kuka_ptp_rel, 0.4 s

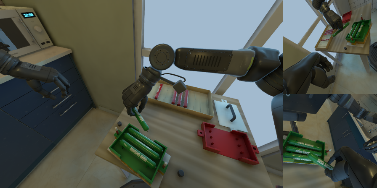R joints 118 30 -97 104 129 -63 -52, 397 -2 943, 9 -3 -100, -46 88 -6, 5, tips 15 33 124, 16 62 125, 7 45 63, -10 42 56, -22 42 51. L joints 98 70 -64 101 116 -84 -34, 453 299 993, 0 0 -100, -36 93 0, 17, tips 15 -31 124, 21 -63 125, 4 -63 126, -13 -63 122, -28 -66 109. Torso joints 187. Base. Head -3 35. Camera 160 -4 1273, 71 -5 -70, -6 -100 1

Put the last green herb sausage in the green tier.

R: PTP_REL {A1 2.92, A2 -5.08, A3 1.85, A4 11.38, A5 0.36, A6 0.73, A7 2.99}
R: GRIP(0.0)
L: PTP_REL {A1 0.12, A2 -0.06, A3 0.05, A4 -0.06, A5 0.01, A6 -0.11, A7 0.06}
L: GRIP(17.1)
